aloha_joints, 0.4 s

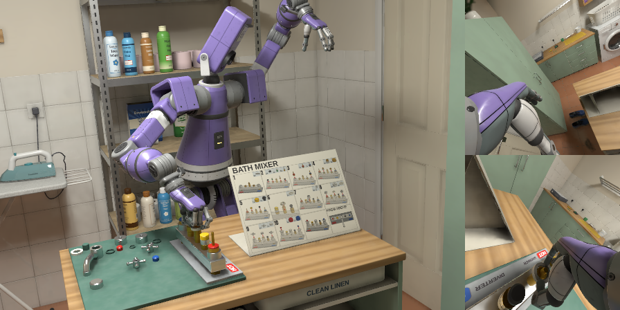R joints 29 59 -8 83 70 -61 -19, 480 -452 115, 0 -1 -100, 97 25 0, 21, tips 17 22 106, 17 71 108, 7 45 62, -10 43 56. L joints 16 133 35 95 126 -83 28, 348 279 616, 0 0 -100, -100 0 0, 96, tips 15 12 123, 21 -106 124, 4 -106 125, -13 -107 122. Torso joints 525. Base. Camera 1686 -1271 704, -75 61 -24, 64 76 -7
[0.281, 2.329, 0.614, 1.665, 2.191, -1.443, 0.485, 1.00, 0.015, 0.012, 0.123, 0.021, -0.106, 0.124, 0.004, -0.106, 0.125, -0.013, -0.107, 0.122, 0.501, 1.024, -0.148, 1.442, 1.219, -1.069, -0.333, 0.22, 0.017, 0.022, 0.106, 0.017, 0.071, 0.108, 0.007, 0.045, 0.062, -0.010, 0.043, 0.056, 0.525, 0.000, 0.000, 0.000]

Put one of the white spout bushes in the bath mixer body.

[0.281, 2.329, 0.614, 1.665, 2.191, -1.443, 0.485, 1.00, 0.015, 0.012, 0.123, 0.021, -0.106, 0.124, 0.004, -0.106, 0.125, -0.013, -0.107, 0.122, 0.510, 1.014, -0.157, 1.420, 1.220, -1.072, -0.345, 0.06, 0.017, 0.026, 0.105, 0.018, 0.066, 0.106, 0.007, 0.045, 0.062, -0.010, 0.043, 0.056, 0.525, 0.000, 0.000, 0.000]
